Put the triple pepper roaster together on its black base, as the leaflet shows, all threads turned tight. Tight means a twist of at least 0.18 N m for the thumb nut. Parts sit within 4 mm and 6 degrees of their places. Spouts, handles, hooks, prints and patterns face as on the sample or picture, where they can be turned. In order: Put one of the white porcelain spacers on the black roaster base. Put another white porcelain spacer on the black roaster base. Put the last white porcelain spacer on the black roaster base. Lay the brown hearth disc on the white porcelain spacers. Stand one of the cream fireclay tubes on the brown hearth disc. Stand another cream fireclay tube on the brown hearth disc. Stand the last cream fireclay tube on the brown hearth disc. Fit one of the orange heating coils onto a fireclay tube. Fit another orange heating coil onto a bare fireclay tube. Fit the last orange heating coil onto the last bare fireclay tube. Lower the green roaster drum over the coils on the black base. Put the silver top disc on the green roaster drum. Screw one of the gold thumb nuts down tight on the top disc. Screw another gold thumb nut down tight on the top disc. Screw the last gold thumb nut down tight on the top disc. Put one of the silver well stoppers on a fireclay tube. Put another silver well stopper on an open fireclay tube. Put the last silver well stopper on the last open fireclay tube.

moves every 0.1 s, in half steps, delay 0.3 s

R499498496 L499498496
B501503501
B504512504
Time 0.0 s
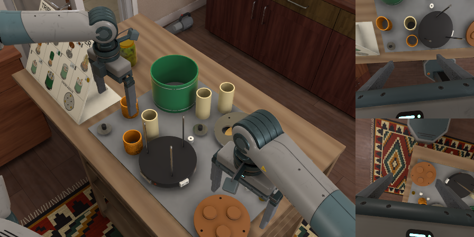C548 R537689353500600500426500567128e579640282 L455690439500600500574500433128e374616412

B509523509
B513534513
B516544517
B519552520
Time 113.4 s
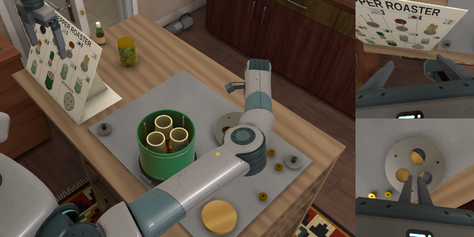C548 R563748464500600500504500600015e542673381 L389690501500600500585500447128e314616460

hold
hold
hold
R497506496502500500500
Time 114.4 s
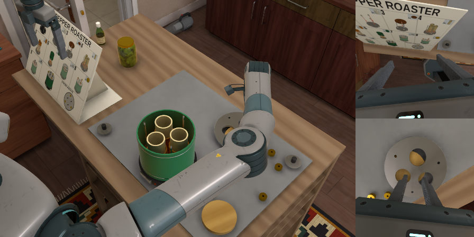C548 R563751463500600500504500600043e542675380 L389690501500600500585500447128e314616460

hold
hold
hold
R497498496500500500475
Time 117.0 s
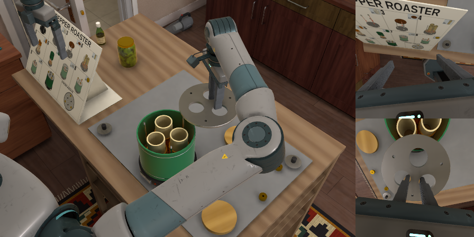C548 R527702448501600501462500593030e544647364 L389690501500600500585500447128e314616460

R406516457498472502500e496500511
R437518471498482502500e496504511
R466514482
hold
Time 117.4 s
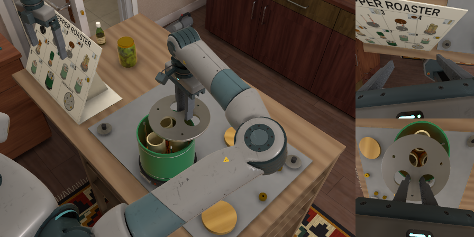C548 R504703437501600501438500578030e544645363 L389690501500600500585500447128e314616460

hold
hold
hold
R499500496
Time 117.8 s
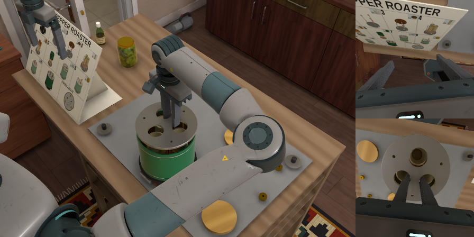C548 R496706434501600500432500573030e543645364 L389690501500600500585500447128e314617460

R499504496500500502500
R499512496
R499516496
R501520496
R501520496
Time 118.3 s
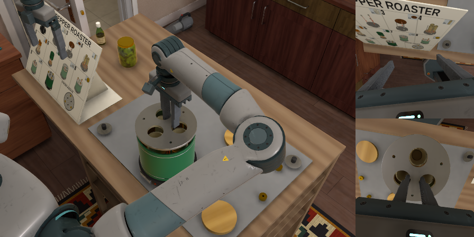C548 R495707434500600500432500573030e544645364 L389690501500600500585500447128e314616460

R500520498
R500516498
R500510498
hold
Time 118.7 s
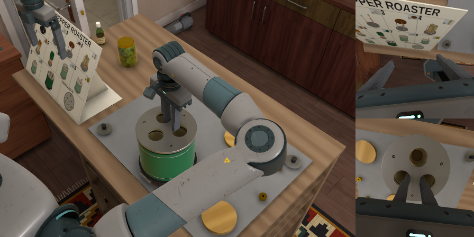C548 R496710433500600501432499573030e545647364 L389690501500600500585500447128e314617460

hold
hold
R497500496500500500512
hold
hold
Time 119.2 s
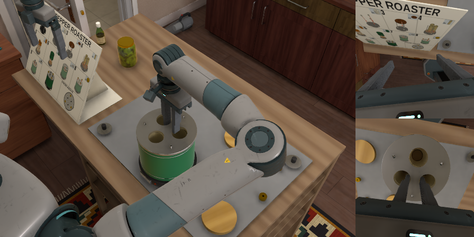C548 R496713434500600500432500573030e545649364 L389690501500600500585500447128e314616460

hold
R502492498
R502478498
R509462494
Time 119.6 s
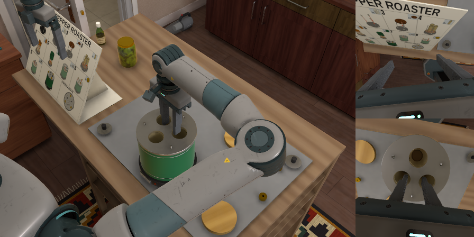C548 R495713433500600500432500573042e545649364 L389690501500600500585500447128e314617460

R520454488
R548456474500502500500e513488461
R580466458500506500500e526498434
R607478443500508500500e536512414
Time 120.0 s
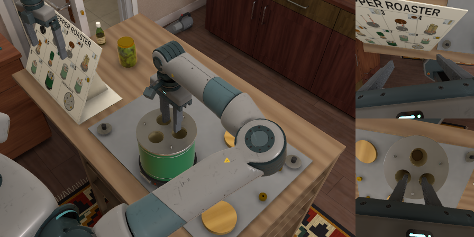C548 R496709433500600500432500573042e545648364 L389690501500600500585500447128e314617460

R626492433500510500500e540526403
R633502430500512500500e538532399
R635508429500512500500e532534402
R633514432500512500500e527536407
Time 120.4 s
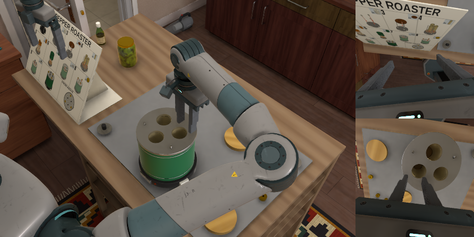C548 R507704428500600500434500575042e548647353 L389690501500600500585500447128e314616460

R633522432500512498500e522538414
R630534432498512498500e519544421
R626548433498512498500e516548426
R619566438500510498500e513550432
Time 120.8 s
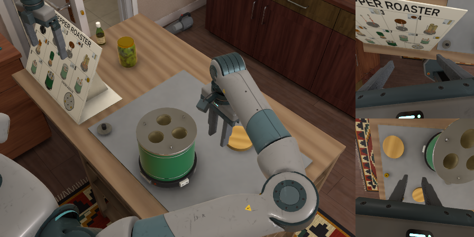C548 R533706415499600501440499580042e555653335 L389690501500600500585500447128e314616460

R607586445500510498500e511552439
R591604452500508498500e509554451
R572620462500506498500e507556464
R554628471e506550477
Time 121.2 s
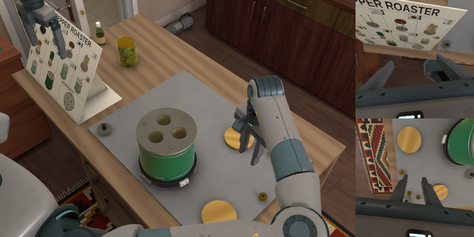C548 R553713405499600500445499583042e558661321 L389690501500600500585500447128e314616460

R535628479
R520610488
R507582493
R502550498
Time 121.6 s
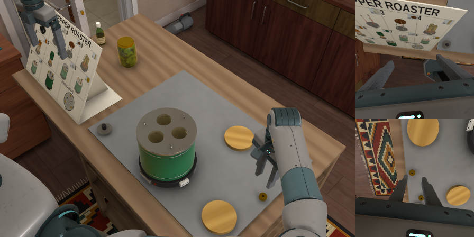C548 R568736398499600500448500586042e559670314 L389690501500600500585500447128e314616460

hold
hold
hold
R498498498
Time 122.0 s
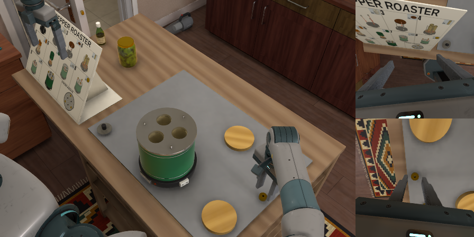C548 R570750397500600500448500586042e560676312 L389690501500600500585500447128e314616460

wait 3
R496498501
hold
hold
R498496500
hold
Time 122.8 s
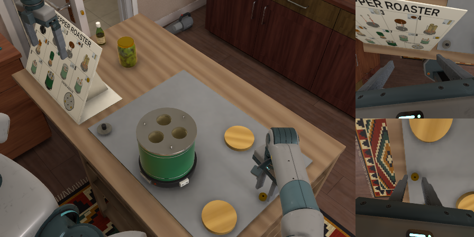C548 R570751397500600500448500586042e560676312 L389690501500600500585500447128e314616460

hold
R498506498500502500500
R498516498
R500530498
R500534498
R500532498
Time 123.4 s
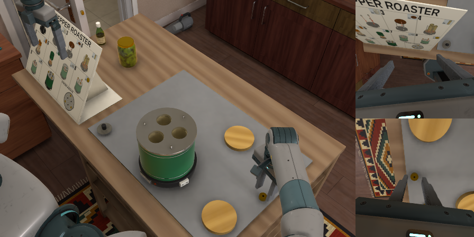C548 R569751397500600500449500586042e560676313 L389690501500600500585500447128e314616460

R498524498
hold
R498504498
hold
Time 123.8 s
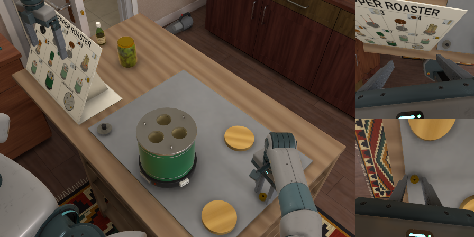C548 R570757397500600500449500586042e560678313 L389690501500600500585500447128e314616460

hold
R498498498500500500471
hold
hold
hold
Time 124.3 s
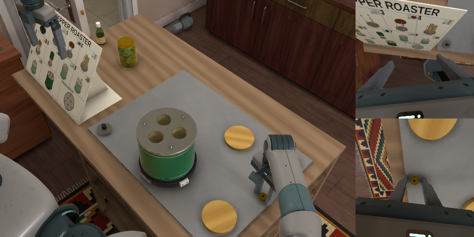C548 R569758397500600500449500586042e560679313 L389690501500600500585500447128e314616460

R500488500
R500474500
R496444501
R493412503500498500500e498468502
R483382509500494500500e496452511
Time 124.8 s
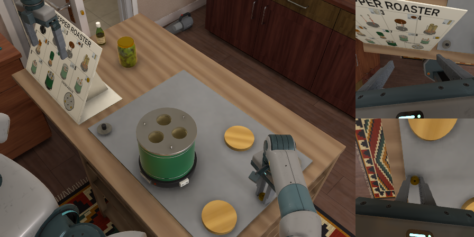C548 R569758397500600500449500586024e560679313 L389690501500600500585500447128e314616460

R471362518500488500500
R455358529500478500500
R437362541500468500500
R421378554498456500500
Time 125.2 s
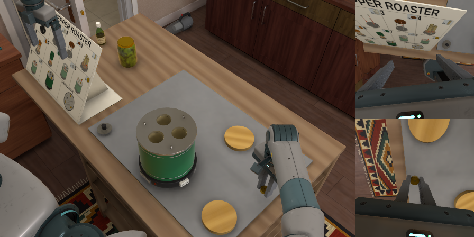C548 R569745398500600500448500585024e559674313 L389690501500600500585500447128e314616460

R404398563498446500500
R392416574500434500500e487448592
R383436580500424500500e483454601
R378450585500416500500e478458606
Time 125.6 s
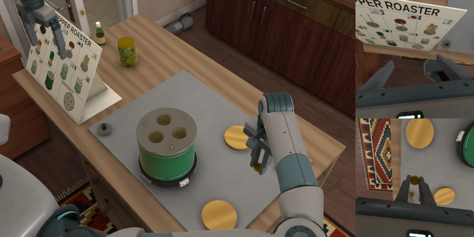C548 R559722404500600500434500575024e558665319 L389690501500600500585500447128e314617460

R374464585500412500500e473468613
R372470588500412500500e467474616
R372476588500414502500e462478619
R377480583500422502500e457482616
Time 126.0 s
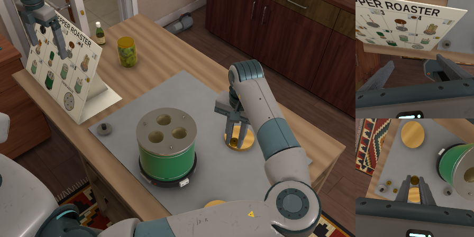C548 R540710418500600500409500541024e556657336 L389690501500600500585500447128e314616460

R386486577500434502500e456486608
R406494561500450502500
R433502543502466500500
R462506524502482500500
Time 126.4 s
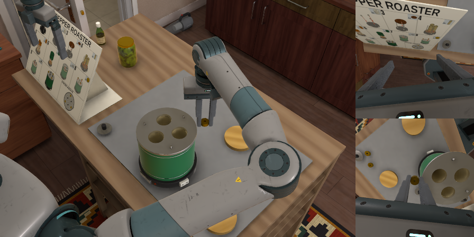C548 R521706431501600499400501496024e550652356 L389690501500600500585500447128e314616460

R483504509
hold
hold
hold
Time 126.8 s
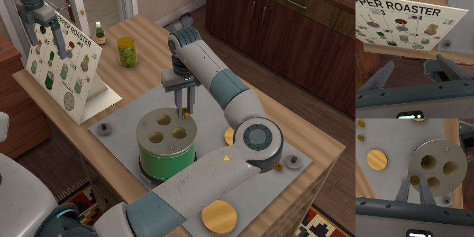C548 R505706442501600499406501467024e544651368 L389690501500600500585500447128e314616460

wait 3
R501498496
hold
R501500496
hold
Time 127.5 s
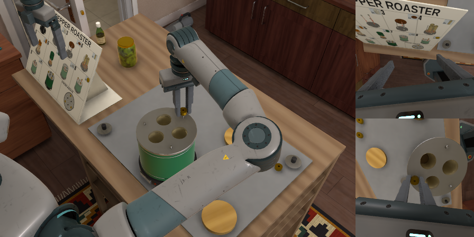C548 R505706443500600500406500466024e544651368 L389690501500600500585500447128e314616460

hold
hold
R499500496
R501504496500498502500
R501510496
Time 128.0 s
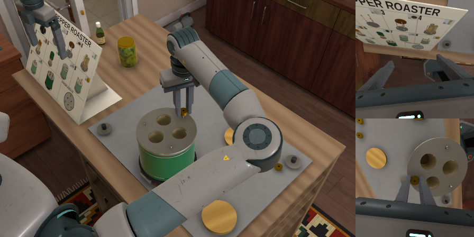C548 R505706443500600500406500466024e544651368 L389690501500600500585500447128e314616460

R499514496
R499516496
R500514498500506500500
R500508498500528500500
R500502498500556500500
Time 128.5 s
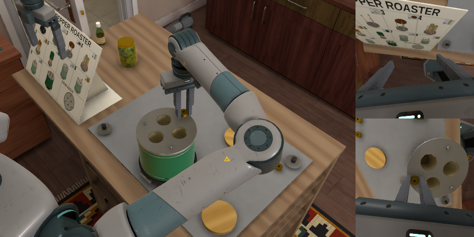C548 R505708442500600500406500465024e545652368 L389690501500600500585500447128e314616460

R500500498500592500500e495484497
R500500498500618500500
R500500498500634500500e491472496
R500500498500640500500
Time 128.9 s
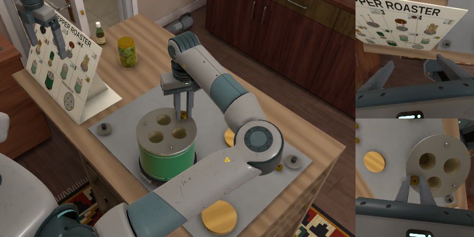C548 R505710442500600500402500479024e545653368 L389690501500600500585500447128e314616460

R500500498500642500500
R498500498500644500500e491474498
R498500498500644500500
R498500498500642500500e487468498
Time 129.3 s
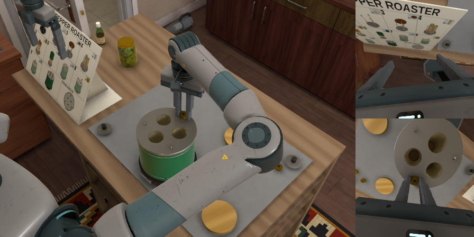C548 R505710442500600500414500551024e544648367 L389690501500600500585500447128e314616460

R498500498500644500500
R498500498500646500500
R498500498500648500500e484468499
R498500500500650500500
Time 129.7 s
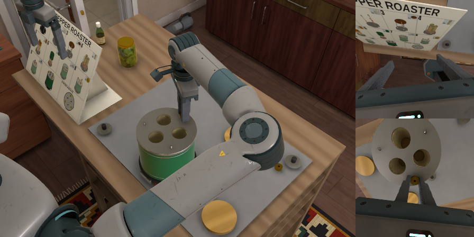C548 R505710442500600500472500596024e542643365 L389690501500600500585500447128e314616460

R498500500500650500500e480462500
R498500500500650500500
R500500500500650500500e476460501
R500500500500650500500
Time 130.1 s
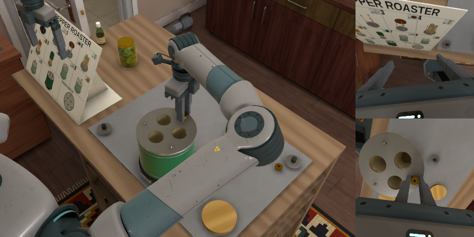C548 R505710442500600500564500577024e540638364 L389690501500600500585500447128e314616460

R500500500500650500500e472458501
R500500500500650500500
R500500500500650500500e466456504
R500500500500650500500
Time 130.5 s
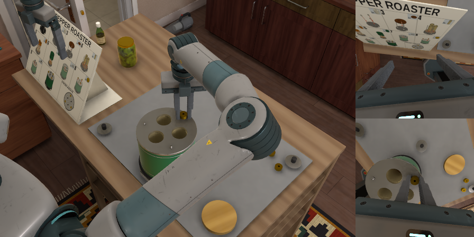C548 R505710442500600500600500498024e536631363 L389690501500600500585500447128e314616460

R502500500500650500500e458454506
R502500500500650500500
R502500500500650500500
R502500500500650500500e449452510
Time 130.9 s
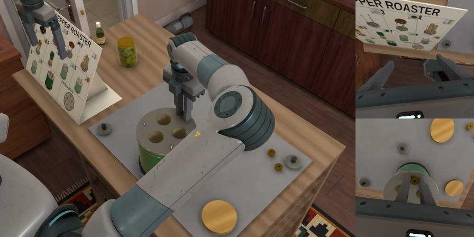C548 R505710442500600500561500421024e531623363 L389690501500600500585500447128e314616460

R502500500500636500500e463466509
R502500498500614500500e491494506
R502500498500578500500e511512502
R502500498500542500500
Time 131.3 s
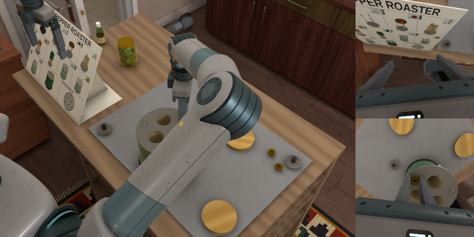C548 R505710442500600500477500403024e523614364 L389690501500600500585500447128e314616460

hold
hold
hold
R502500498500500500514
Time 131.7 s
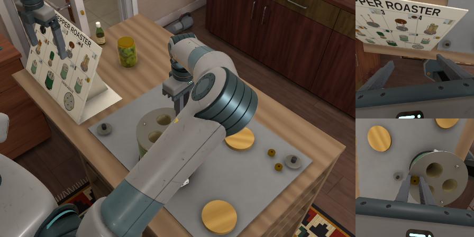C548 R505710442500600500430500429024e522613364 L389690501500600500585500447128e314616460

hold
hold
R499498496500482500500e515516503
R499498496500456500500e535538501
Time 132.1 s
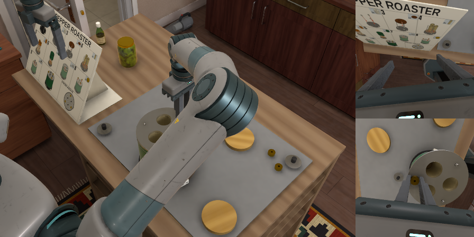C548 R505710442500600500429500430024e522613364 L389690501500600500585500447128e314616460

R500498498502422500500
R502498498500390500500
R502498498500370500500
R500498498500360500500
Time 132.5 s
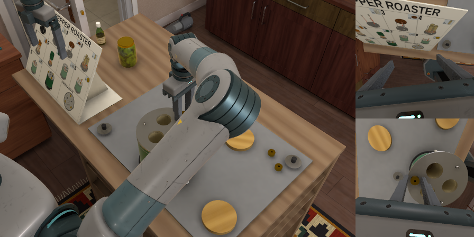C548 R505710442500600500436500423038e524616364 L389690501500600500585500447128e314616460

R500498498500358500500
R500498498500356500500
R500498498500356500500e526544507
R500498498500356502500
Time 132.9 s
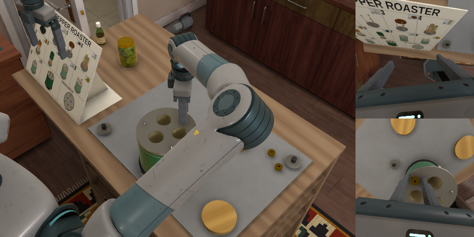C548 R505710442500600500490500400038e532624363 L389690501500600500585500447128e314616460

R499498496500356500500
R499498496500356500500e520540508
R499500496500356500500
R500498498500356500500
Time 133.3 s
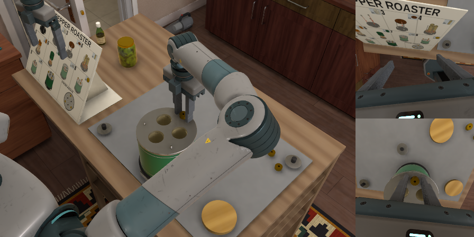C548 R505710443500600500576500436038e537632364 L389690501500600500585500447128e314616460

R500498498498356500500e514536510
R500498498500356500500
R500500498498356500500
R499500496500356500500e510532508
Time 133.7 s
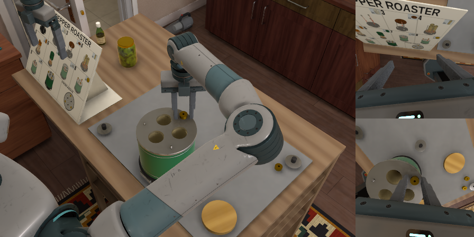C548 R505710442500600500600500505038e540638365 L389690501500600500585500447128e314616460

R500500498500360500500e503518507
R501498496500366500500
R499498496498368500500e504520509
R500498498498364500500
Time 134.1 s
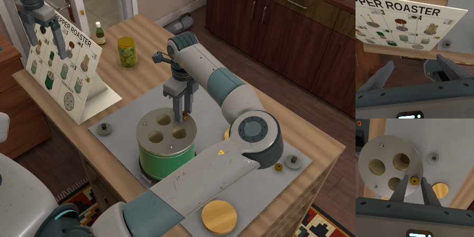C548 R505710443500600500552500585038e542644366 L389690501500600500585500447128e314616460

R500498498500360500500e506526509
R500500498500358500500
R500498498500356500500
R500498498500356500500e504528511
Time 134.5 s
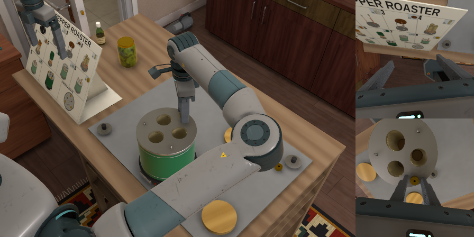C548 R505710442500600500485500599038e543647367 L389690501500600500585500447128e314616460

R500498498500364500500
R499500496500384500500
R499500496500412500500
R499498496500448500500
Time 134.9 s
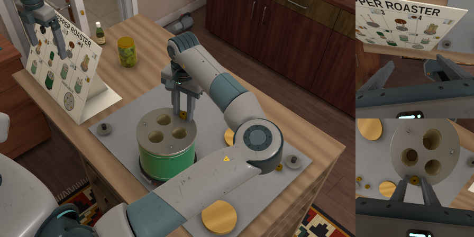C548 R505710443500600500416500554038e545652368 L389690501500600500585500447128e314616460

hold
R500498498
hold
hold
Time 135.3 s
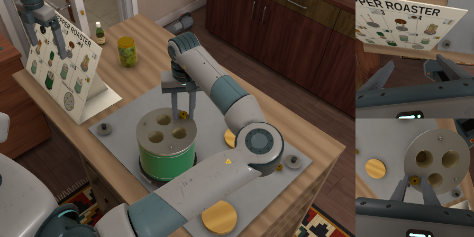C548 R505710442500600500400500491038e545656368 L389690501500600500585500447128e314616460

R500498498500500500482
hold
hold
hold
R500498498500510500500
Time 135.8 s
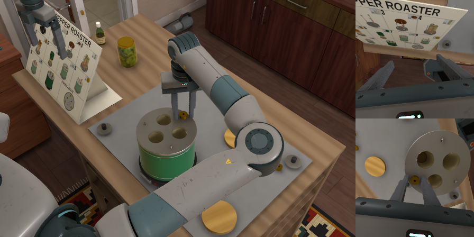C548 R505710442500600500401500486038e545656368 L389690501500600500585500447128e314616460

R500498498500536500500e496490501
R500498498500568500500
R500498498500600500500
R500498498500624500500e495480497
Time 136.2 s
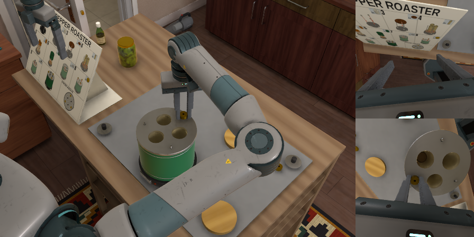C548 R505710442500600500401500489024e545656368 L389690501500600500585500447128e314616460

R500498498500636500500
R500498498500640500500
R500498498500642500500e491472498
R498498498500642500500
